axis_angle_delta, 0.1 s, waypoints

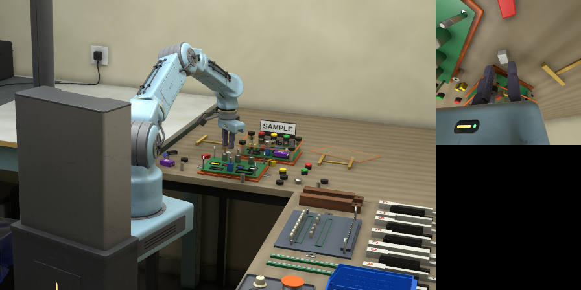R 722 113 48, 0 0 -100, 40 92 0, 25. Base. Camera -1338 -1069 775, 82 49 -30, 52 -85 4

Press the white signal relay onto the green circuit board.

position: -0.1 0.1 -2.8; rotation: -0.84 0.48 0.25 0.1
base: 0.0 0.0 0.0
